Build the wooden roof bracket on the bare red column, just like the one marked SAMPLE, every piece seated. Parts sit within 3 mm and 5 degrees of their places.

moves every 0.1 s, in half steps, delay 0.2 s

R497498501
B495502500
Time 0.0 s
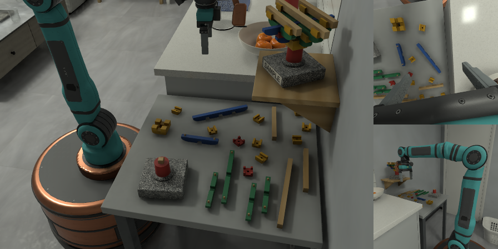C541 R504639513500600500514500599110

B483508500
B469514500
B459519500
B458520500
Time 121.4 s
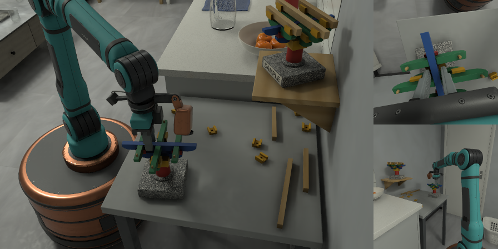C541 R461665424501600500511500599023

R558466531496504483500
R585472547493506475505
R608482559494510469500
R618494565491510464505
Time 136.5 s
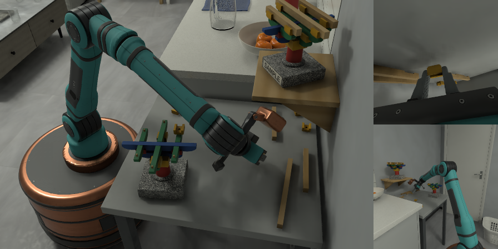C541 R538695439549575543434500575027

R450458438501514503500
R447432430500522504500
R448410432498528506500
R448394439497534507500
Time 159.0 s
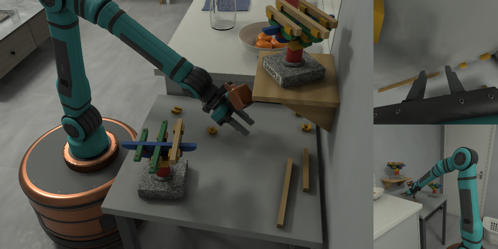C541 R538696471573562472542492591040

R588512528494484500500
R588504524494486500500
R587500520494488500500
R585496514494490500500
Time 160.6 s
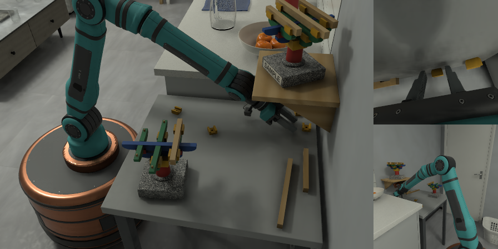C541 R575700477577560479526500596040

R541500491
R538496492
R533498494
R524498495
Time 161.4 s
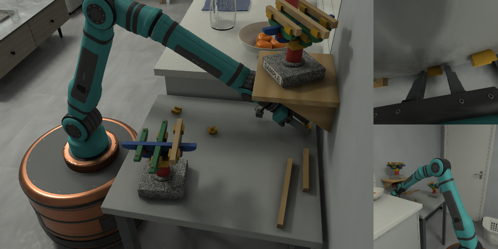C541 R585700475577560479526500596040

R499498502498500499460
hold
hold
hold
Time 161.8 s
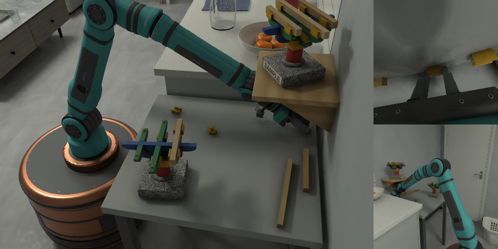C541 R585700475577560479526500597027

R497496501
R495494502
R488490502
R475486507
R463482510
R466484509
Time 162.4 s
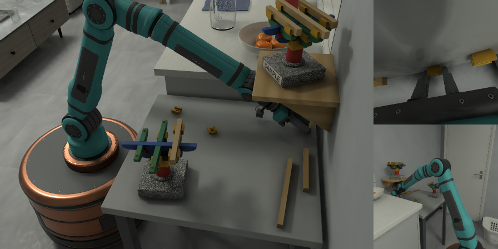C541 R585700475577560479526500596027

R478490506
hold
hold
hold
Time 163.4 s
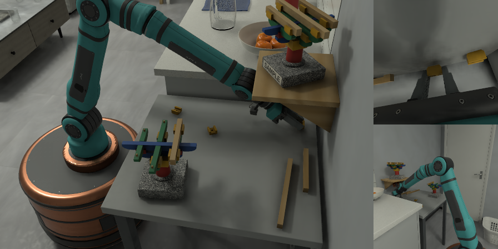C541 R580698476577560479526500597027

R444500504501500498500
R445500503501500498500
R443500502
R444500500501500498500
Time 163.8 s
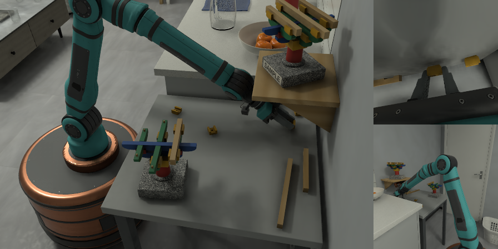C541 R570698477578559479526500596027

R440498498
R434498498501500498500
R422492495
R405488493501498498500
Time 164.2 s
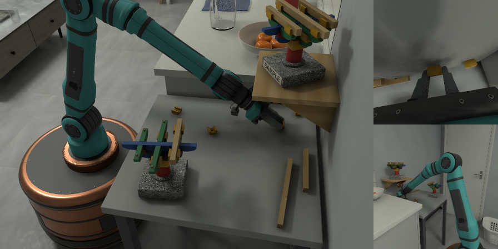C541 R563699477578559479526499596027

R390476482
R380464471499498497500
R380446460498496499500
R387430450497496501500
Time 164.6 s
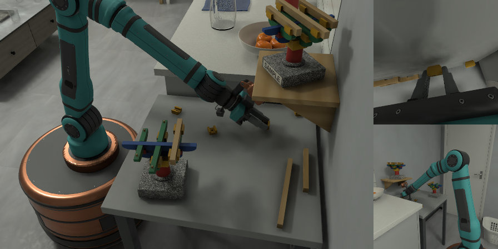C541 R549697476579558480526498597027

R400416438496496505500
R412404430496496505500
R422398423496496505500
R428398419496494505500
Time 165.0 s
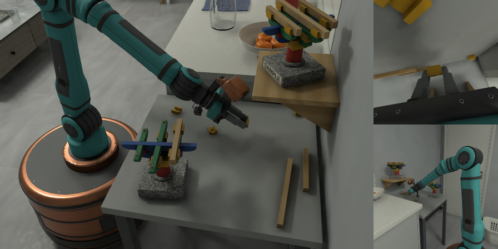C541 R528685467580557481523500597027

R428400413496494505500
R428408409
R421418404498496504500
R416426401499496502500
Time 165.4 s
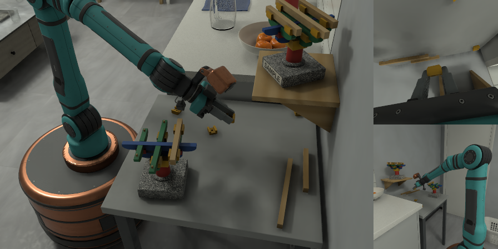C541 R518671456579559483520502598027

R410436399500494500500
R406444399
R404450399500496500500
R401458400502496501500
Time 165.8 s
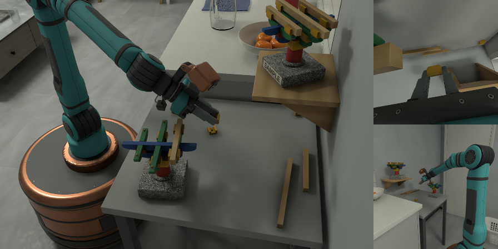C541 R505659440579560485517503598027

R399466399502496501500
R396476397502496501500
R395488399500496500500
R395498404500496500500
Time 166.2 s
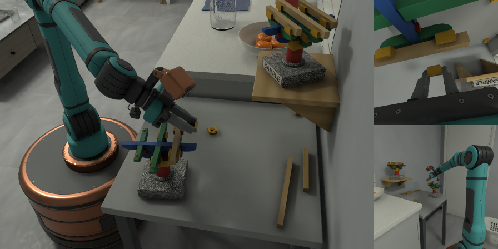C541 R489652423579560487515502599027

R408510415500496500500
R422518428
R447524451
R468526473
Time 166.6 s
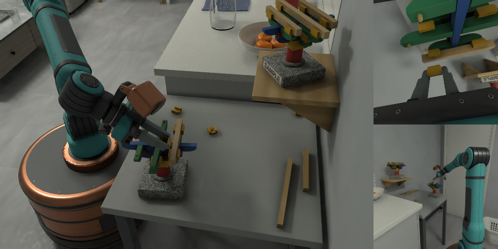C541 R472651408579560490512501599027

R484520491
hold
hold
hold
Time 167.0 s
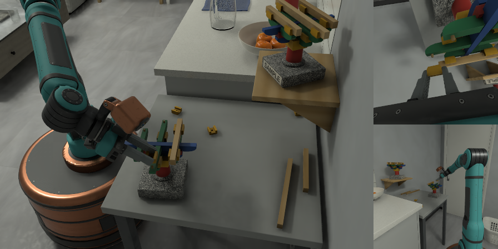C541 R465655401579560490512501599027

hold
R499508502
R499518502
R499524502
R499520502
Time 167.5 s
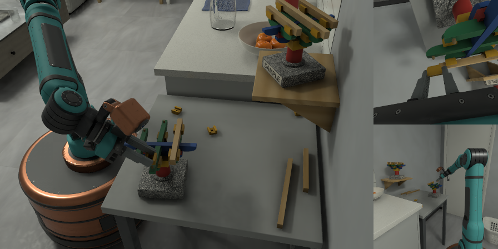C541 R465657401579560490512501599027

R499516502500498500500
R499512502
hold
R497504503
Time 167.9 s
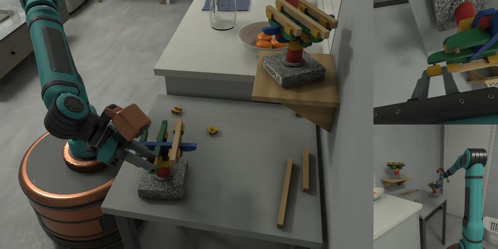C541 R465660401579560490512501599027

hold
hold
R499498502
hold
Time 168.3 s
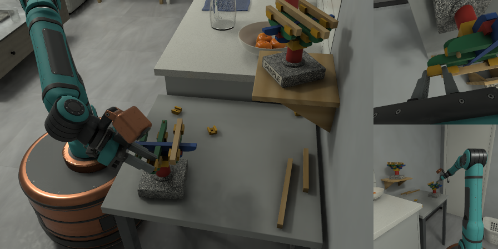C541 R465662401579560491511501599027

hold
R499496502500500500510
hold
hold
hold
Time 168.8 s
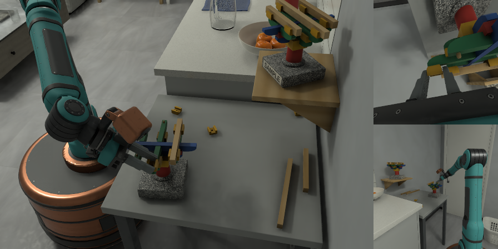C541 R465662401579560491511501599037

R497488501
R497472501
R503458508
R514454519
R534458538504500500491
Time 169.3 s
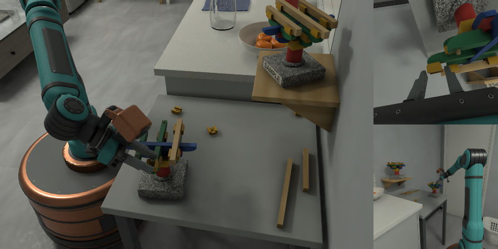C541 R465660401579560491511501599037

R556466563507500499500
R578476583511500500488
R589486596512500498500
R595496603512502498491
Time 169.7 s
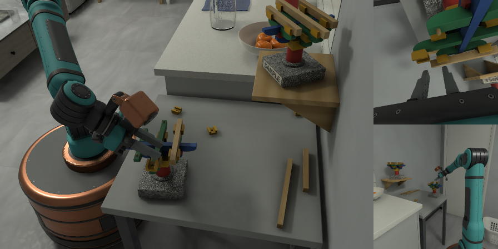C541 R472654407579560492511498599019

R597504609513502499500
R599510609513502499495
R601518610514500497500
R598524611514500497500
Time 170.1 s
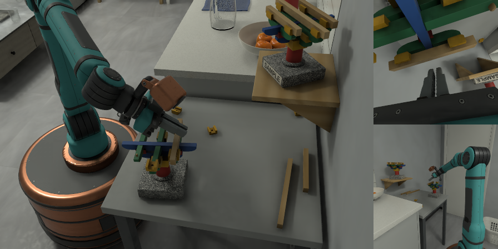C541 R487653423579561496512492599000

R598528613514500497500
R594536611514502497500
R592544611517502496500
R584556609518502494500
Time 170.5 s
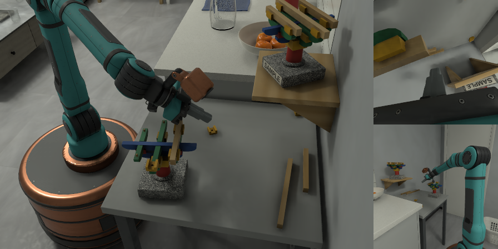C541 R504658440580560500512484598000

R577568604518502493500
R569580599519502491500
R565592593519504491500
R566600586519504491500
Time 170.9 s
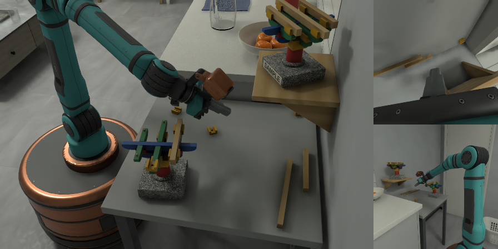C541 R520669459582557505513473595000

R572600581519502491500
R585592577521500491500
R599580570520500493500
R611566566519498495500
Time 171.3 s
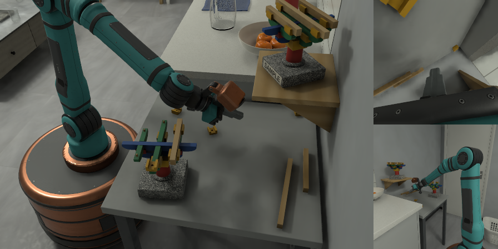C541 R530683471585553509513463592000

R621550564517498496500
R628534563516496498500
R632518562513496499500
R632506558511496500500
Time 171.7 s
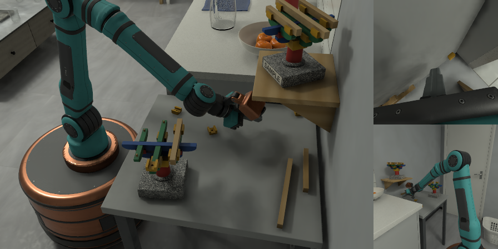C541 R551695483586549516511452587000

R630494553508496501500
R618488545506496502500
R599486538504496502500
R581488530501496503500
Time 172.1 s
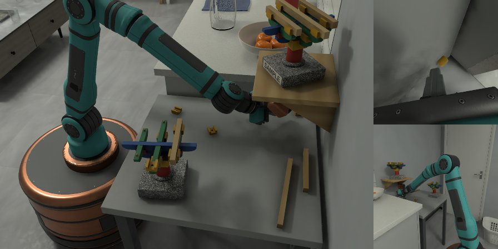C541 R570696490585549520510448585000

R570490523
R563492520499496502500
R555496519
R541496515
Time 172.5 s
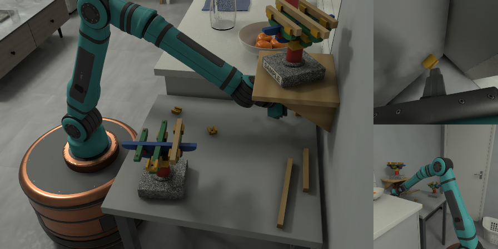C541 R585695495583551522509448585000

hold
R509496504
hold
hold
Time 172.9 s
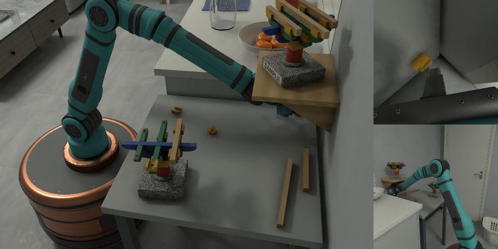C541 R591695497583551523509448585000

hold
R499506502
R499514502
R499518502
R497514503
R485508505
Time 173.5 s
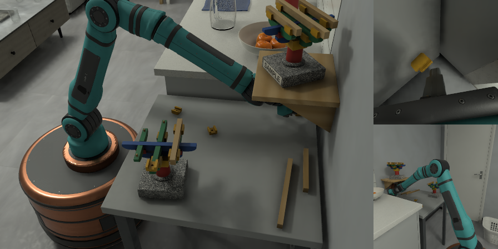C541 R591696497583551523509448585000

R472502505
R458498506
R449500507
R449498507
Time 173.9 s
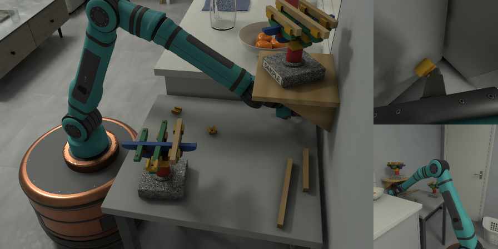C541 R589698497583551523509448585000

R454496507
R469486506
R485474505
R495474502
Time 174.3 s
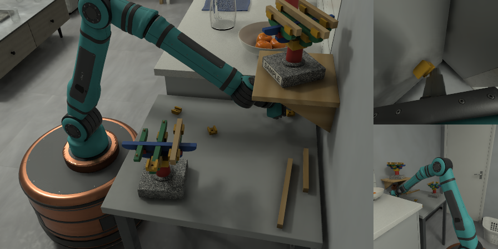C541 R582698498583550523509448585000

hold
hold
hold
R499496502
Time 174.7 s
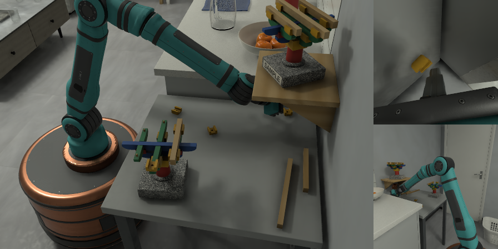C541 R580695498583551523509448585000

hold
R490494502501502498500
R476492501504502495500
R454488502507504490510
R433490500510504487500
R419496501505504487521
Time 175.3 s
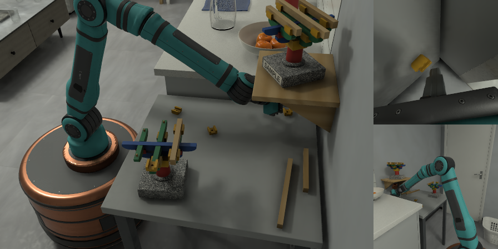C541 R579694498584550523509447584000

R415502501498502490500
R420508503485500494508
R429508505475498498500
R438506504467496501507
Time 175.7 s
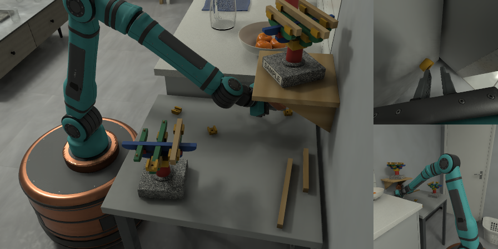C541 R566694498588543522506444583029

R442504504464494504500
R446504503461494505500
R452504501458494506500
R461506501458494506500
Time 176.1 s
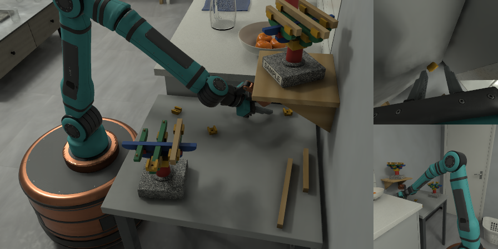C541 R556695499587547516505460592036

R468504499460492507500
R484506497462492508503
R502506496467494506500
R528506495472496505500
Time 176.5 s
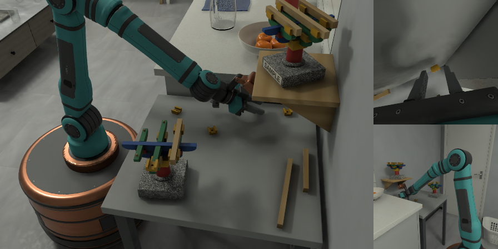C541 R549696499585553508502482598036

R552502494479496504500
R561498495486496503500
R556494496490498502500
R540494497
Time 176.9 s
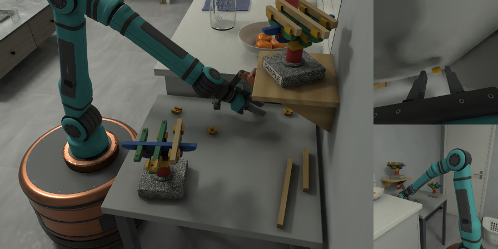C541 R553698498583556502500496600039

hold
hold
hold
hold
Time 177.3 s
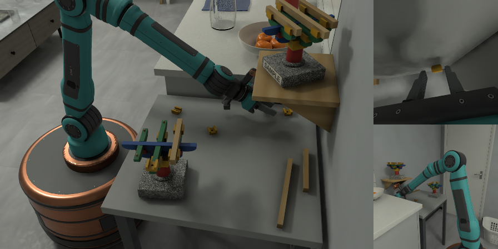C541 R561697497582557501499500600039

R512502503
R525506502
R538512503
R540512502
